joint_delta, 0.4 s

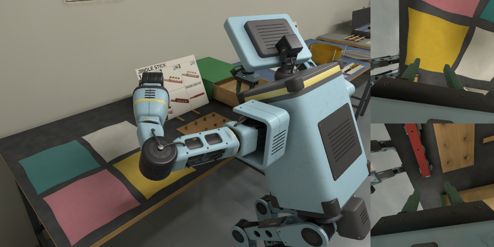R joints 140 37 -87 124 110 -93 -2, 384 -123 181, 0 1 -100, 100 -1 0, 60. L joints 116 81 -63 119 100 -109 -49, 397 414 174, 1 0 -100, 100 2 1, 60. Torso joints 338. Base. Camera -336 936 749, 63 -59 -51, -67 -74 3

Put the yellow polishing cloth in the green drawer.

R501500501498501499499500 L543466459531517508568500 B503531501
